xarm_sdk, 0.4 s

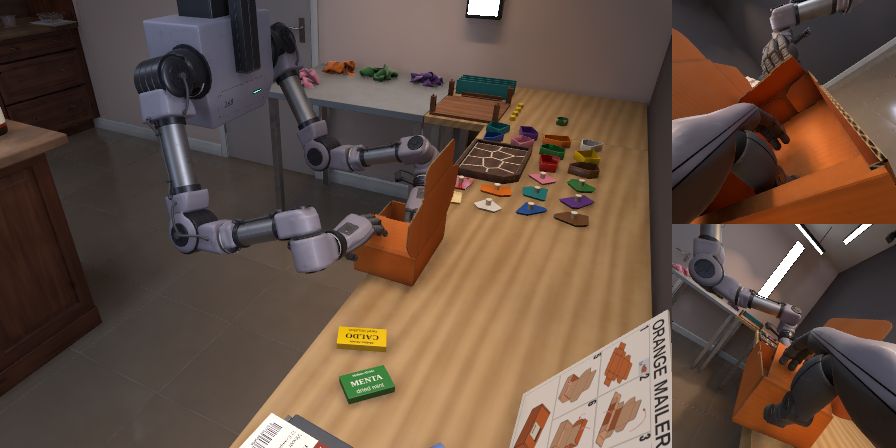R 496 -134 911, 10 62 -78, 12 77 62, 60, tips 15 9 124, 24 85 125, 5 85 125, -14 85 122, -36 84 109. L 563 35 849, 7 -32 -94, -18 92 -33, 47, tips 15 -16 125, 23 -78 125, 5 -78 125, -14 -78 122, -35 -78 109. Base. Camera 900 -1031 1551, -40 76 -51, 89 46 0
right.set_servo_cartesian([495.6, -134.3, 910.6, 141.4, 0.2, 171.3])
right.set_gripper_position(535)
right.move_thumb(15.2, 9.3, 124.5)
right.move_index(23.9, 84.7, 125.3)
right.move_middle(5.0, 84.8, 125.3)
right.move_ring(-14.2, 85.1, 121.6)
right.move_little(-35.9, 84.4, 108.9)
left.set_servo_cartesian([562.6, 35.0, 848.6, -160.5, 0.5, -168.5])
left.set_gripper_position(418)
left.move_thumb(15.2, -15.7, 124.7)
left.move_index(23.3, -78.1, 124.9)
left.move_middle(5.0, -77.7, 125.1)
left.move_ring(-13.5, -77.8, 122.0)
left.move_little(-34.6, -78.4, 109.4)
base.move(0.0, 0.0, 0.0)

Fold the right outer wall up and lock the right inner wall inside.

right.set_servo_cartesian([493.5, -122.2, 896.4, 158.5, 0.0, 171.0])
right.set_gripper_position(533)
right.move_thumb(15.3, 9.2, 124.5)
right.move_index(23.8, 84.6, 125.6)
right.move_middle(5.0, 85.3, 125.3)
right.move_ring(-14.6, 85.1, 121.6)
right.move_little(-36.0, 84.4, 108.9)
left.set_servo_cartesian([558.9, 34.7, 841.9, -160.0, 0.1, -168.5])
left.set_gripper_position(465)
left.move_thumb(16.2, -10.7, 124.7)
left.move_index(23.7, -78.1, 124.9)
left.move_middle(5.0, -77.8, 124.8)
left.move_ring(-13.7, -77.9, 122.0)
left.move_little(-34.8, -78.5, 109.4)
base.move(0.0, 0.1, 0.0)
